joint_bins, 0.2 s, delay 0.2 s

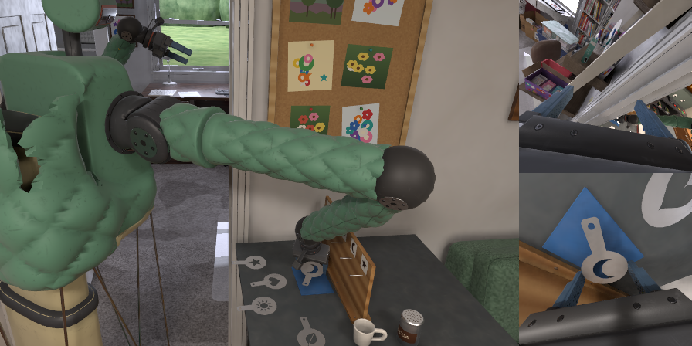R joints 14 93 -64 127 28 -36 63, 454 -535 860, 40 2 -92, -9 100 -2, 77. L joints 62 39 -28 139 -108 79 54, 578 59 1490, 53 -74 -42, -65 -67 37, 110. Torso joints 842. Camera -594 -848 1663, 82 41 -40, 46 -89 3

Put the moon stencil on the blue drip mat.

128 128 128 128 128 128 128 165 128 128 128 128 128 128 128 255 128
